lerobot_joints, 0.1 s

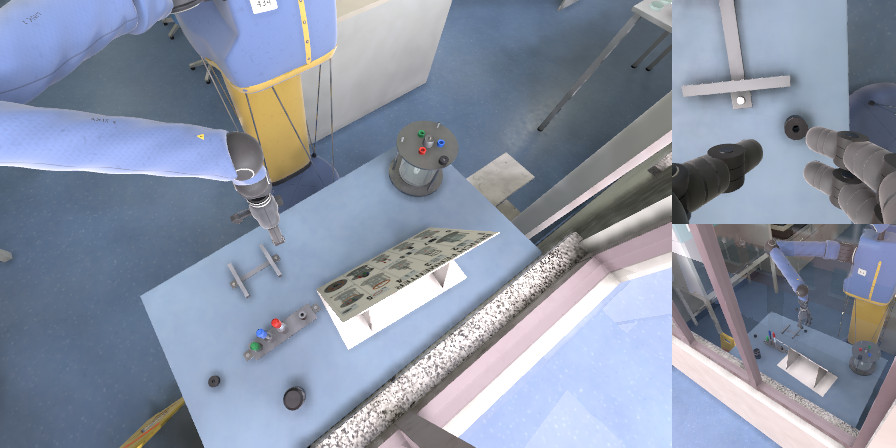R joints 109 55 -127 131 -67 -6 -11, 550 -316 90, 0 1 -100, -99 14 0, 34, tips 0 -29 176, 15 27 178, -15 28 178. Torso joints 789. Base. Camera 962 -373 922, -35 24 -90, 55 83 0
{"j1.pos": 108.5, "j2.pos": 55.1, "j3.pos": -126.8, "j4.pos": 130.6, "j5.pos": -66.7, "j6.pos": -5.8, "j7.pos": -11.1, "grip.pos": 22, "thumb_x.pos": 0.0, "thumb_y.pos": -28.8, "thumb_z.pos": 176.3, "index_x.pos": 15.2, "index_y.pos": 26.8, "index_z.pos": 177.6, "middle_x.pos": -15.2, "middle_y.pos": 27.6, "middle_z.pos": 177.7, "t1.pos": 789.2, "forward.pos": 0.0, "left.pos": 0.0, "turn_left.pos": 0.0}

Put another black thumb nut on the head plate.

{"j1.pos": 105.5, "j2.pos": 55.7, "j3.pos": -125.0, "j4.pos": 130.3, "j5.pos": -67.2, "j6.pos": -7.4, "j7.pos": -13.7, "grip.pos": 22, "thumb_x.pos": 0.0, "thumb_y.pos": -28.9, "thumb_z.pos": 176.3, "index_x.pos": 15.2, "index_y.pos": 26.9, "index_z.pos": 177.5, "middle_x.pos": -15.2, "middle_y.pos": 27.5, "middle_z.pos": 177.6, "t1.pos": 789.4, "forward.pos": 0.0, "left.pos": 0.0, "turn_left.pos": 0.0}
